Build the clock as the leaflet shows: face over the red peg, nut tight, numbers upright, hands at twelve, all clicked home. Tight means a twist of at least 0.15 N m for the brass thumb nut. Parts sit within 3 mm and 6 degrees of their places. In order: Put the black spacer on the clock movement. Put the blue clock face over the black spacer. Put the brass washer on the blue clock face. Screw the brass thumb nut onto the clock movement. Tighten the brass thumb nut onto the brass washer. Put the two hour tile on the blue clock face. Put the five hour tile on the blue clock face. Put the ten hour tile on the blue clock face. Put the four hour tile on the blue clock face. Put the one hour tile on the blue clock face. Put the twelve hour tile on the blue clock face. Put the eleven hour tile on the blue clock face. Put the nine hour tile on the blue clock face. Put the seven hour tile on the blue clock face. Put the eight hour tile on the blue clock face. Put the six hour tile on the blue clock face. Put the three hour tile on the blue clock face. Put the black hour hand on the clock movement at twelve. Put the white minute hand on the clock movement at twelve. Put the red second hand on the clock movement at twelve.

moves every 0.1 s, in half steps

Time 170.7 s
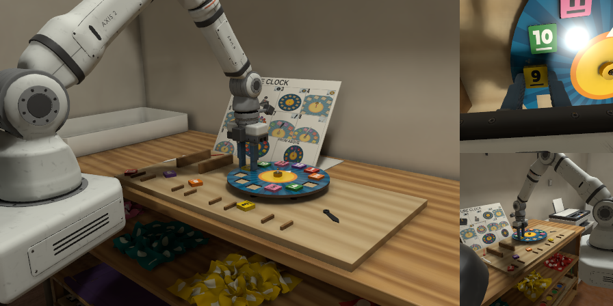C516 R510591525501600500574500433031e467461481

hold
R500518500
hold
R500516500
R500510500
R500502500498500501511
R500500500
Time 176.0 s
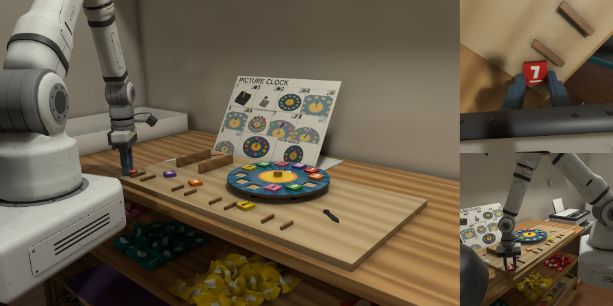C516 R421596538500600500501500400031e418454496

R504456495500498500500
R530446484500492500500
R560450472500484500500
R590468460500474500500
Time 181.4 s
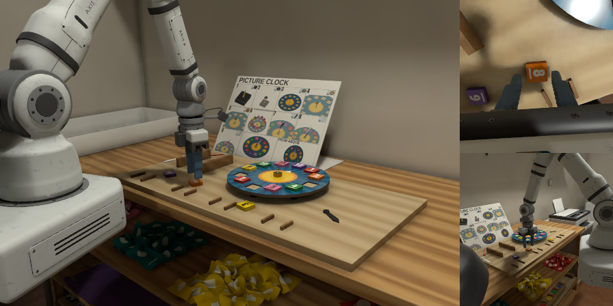C516 R473592513500600500546500411042e450449479

R500504500
hold
hold
R502510499
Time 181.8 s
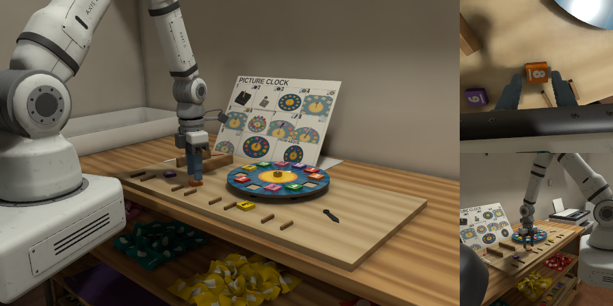C516 R473592513500600500546500411042e450449479

R502520499
R502520499500502500500
R500514500
hold
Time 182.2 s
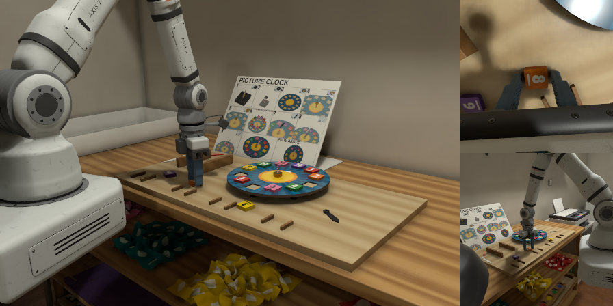C516 R473596513500600500545500411042e452452482

hold
hold
R500500500500500500479
hold
hold
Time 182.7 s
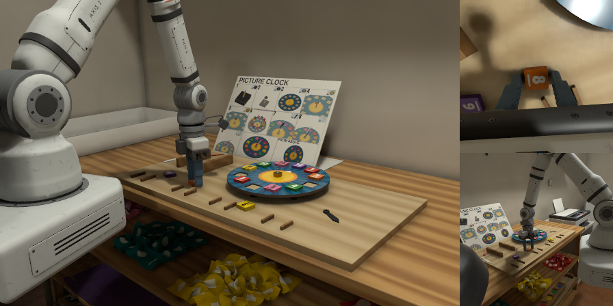C516 R473596513500600500545500411037e452452482

hold
hold
hold
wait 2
R499478498
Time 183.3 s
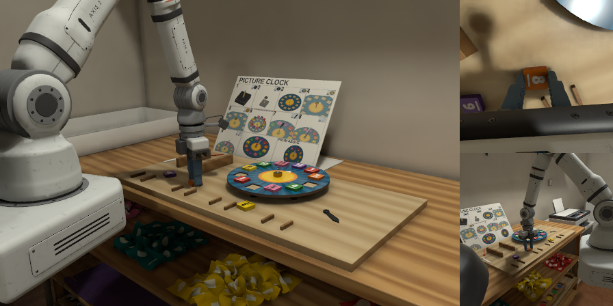C516 R473596513500600500545500411031e452452482

R502454499500496500500
R510432497500482500500
R520426498500464500500
R535450501499438498500
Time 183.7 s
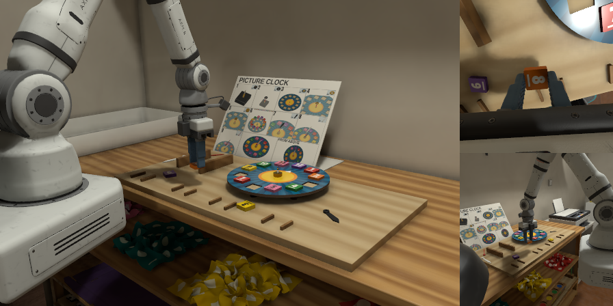C516 R476582513500600501561501421031e448444474

R546480500499418498500
R551500502497410499500
R551500502500408500500
R551500502500406500500
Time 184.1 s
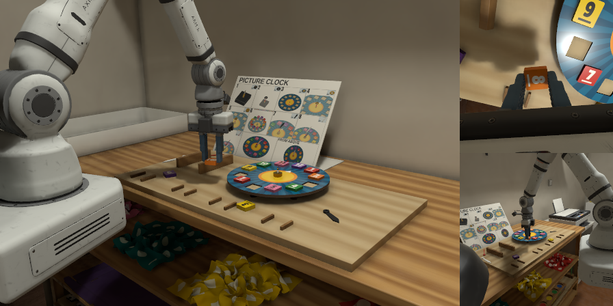C516 R487581513499600500597501475031e452445472

R550500500499406498500
R553500501499406498500
R550498500499408498500
R546500500502416499500
